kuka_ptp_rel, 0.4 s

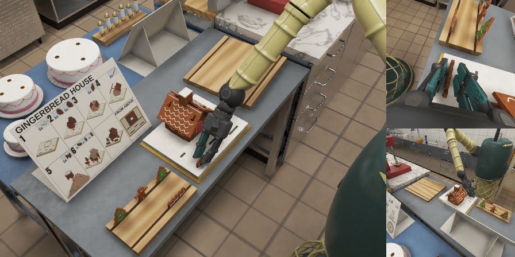R joints 125 11 39 114 13 -15 84, 606 157 57, -9 65 -76, 99 14 0, 25. Torso joints 603. Camera 65 692 1082, 48 -44 -76, -68 -73 -1

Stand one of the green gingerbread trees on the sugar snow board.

PTP_REL {A1 1.20, A2 0.83, A3 -0.45, A4 0.44, A5 -0.01, A6 -0.99, A7 -0.02}
GRIP(24.1)
